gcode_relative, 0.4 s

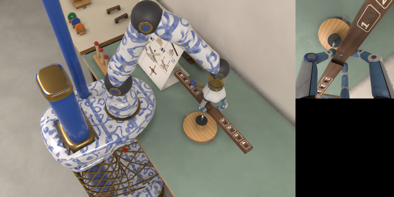R 377 -223 154, 8 1 -100, 100 1 8, 41, tips 0 -34 147, 23 14 145, -22 13 145. Base. Camera -178 -639 1103, 29 51 -81, 85 -52 -2

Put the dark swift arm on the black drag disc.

G91 G1 X-27.1 Y0.1 Z-21.1 A-0.2 B1.2 C0.1 S26.1
